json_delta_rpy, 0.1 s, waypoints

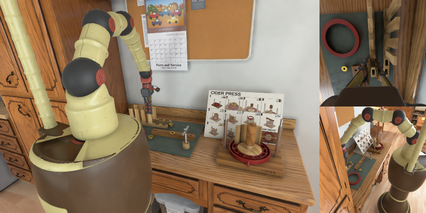R 669 243 128, -1 1 -100, 99 14 0, 11. Base. Camera -343 -541 699, 76 52 -39, 53 -84 -9

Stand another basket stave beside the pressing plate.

{"arm": {"position": {"x": -0.5, "y": -3.6, "z": 14.3}, "rotation": {"roll": -0.3, "pitch": 0.4, "yaw": 0.5}, "grip": 0.06}, "base": {"forward": 0.4, "left": 0.9, "turn_left": 0.0}}
